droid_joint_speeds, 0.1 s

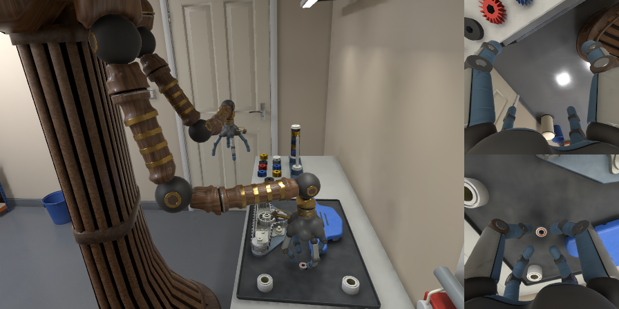R joints 56 13 -57 85 11 -92 -6, 593 -328 56, 0 0 -100, 100 10 0, 57, tips 0 -38 179, 38 0 179, 0 38 179, -38 0 178. L joints -27 28 88 98 -29 -98 24, 481 551 144, 0 0 -100, 0 -100 0, 195, tips 0 110 179, 110 0 179, 0 -110 179, -110 0 179. Torso joints 621. Base. Camera 252 -1084 775, 13 92 -37, 98 -17 -6

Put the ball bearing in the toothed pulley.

[0.01, -0.02, 0.01, -0.08, -0.02, 0.09, -0.03, 0.74, 0.000, 0.041, 0.000, -0.054, 0.000, -0.001, 0.000, -0.054, -0.001, 0.038, 0.000, -0.007, 0.00, 0.00, 0.00, 0.00, 0.00, 0.00, 0.00, 0.00, 0.000, 0.000, 0.000, 0.000, 0.000, 0.000, 0.000, 0.000, 0.000, 0.000, 0.000, 0.000, 0.000, 0.000, 0.000, 0.00]
